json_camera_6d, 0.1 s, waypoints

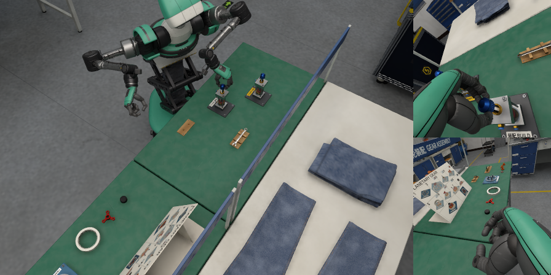R -309 -116 1625, 59 74 33, -60 67 -43, 7, tips 17 32 106, 18 63 108, 7 43 74, -10 40 66, -21 39 59. L 91 -284 1845, -2 54 84, -97 -22 12, 20, tips 15 -27 124, 24 -62 126, 7 -62 125, -10 -41 63, -21 -39 57. Base. Camera 1574, 2 -55 -84
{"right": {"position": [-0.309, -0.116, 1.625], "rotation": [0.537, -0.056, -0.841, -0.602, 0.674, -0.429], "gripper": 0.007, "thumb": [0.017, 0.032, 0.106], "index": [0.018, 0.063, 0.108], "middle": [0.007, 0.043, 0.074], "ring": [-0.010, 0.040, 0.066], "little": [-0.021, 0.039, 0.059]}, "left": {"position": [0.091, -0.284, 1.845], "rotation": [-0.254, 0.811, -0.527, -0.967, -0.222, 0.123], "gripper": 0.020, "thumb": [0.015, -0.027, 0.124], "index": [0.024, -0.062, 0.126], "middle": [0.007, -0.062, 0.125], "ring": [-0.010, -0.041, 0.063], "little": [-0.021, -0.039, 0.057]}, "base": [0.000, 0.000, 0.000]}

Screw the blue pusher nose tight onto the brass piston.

{"right": {"position": [-0.308, -0.116, 1.625], "rotation": [0.541, -0.056, -0.839, -0.597, 0.677, -0.430], "gripper": 0.007, "thumb": [0.017, 0.031, 0.106], "index": [0.017, 0.063, 0.108], "middle": [0.007, 0.044, 0.073], "ring": [-0.010, 0.040, 0.065], "little": [-0.021, 0.039, 0.059]}, "left": {"position": [0.090, -0.284, 1.844], "rotation": [-0.265, 0.808, -0.527, -0.964, -0.232, 0.129], "gripper": 0.006, "thumb": [0.016, -0.036, 0.122], "index": [0.023, -0.056, 0.124], "middle": [0.007, -0.058, 0.124], "ring": [-0.010, -0.041, 0.060], "little": [-0.021, -0.040, 0.055]}, "base": [0.000, 0.000, 0.000]}
